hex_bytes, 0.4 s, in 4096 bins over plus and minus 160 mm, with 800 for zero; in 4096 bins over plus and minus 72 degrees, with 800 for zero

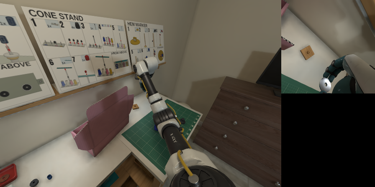R 74 377 661, 41 91 0, -58 26 77, 25, tips 15 27 124, 23 68 125, 7 66 126, -10 43 56, -22 41 51. Base. Head -48 28. Camera 599, 3 52 85, 100 -7 0

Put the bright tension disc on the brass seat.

90563A6B878B7148F3E5381480B7FF800800800800800800800800800800800800800800800800800
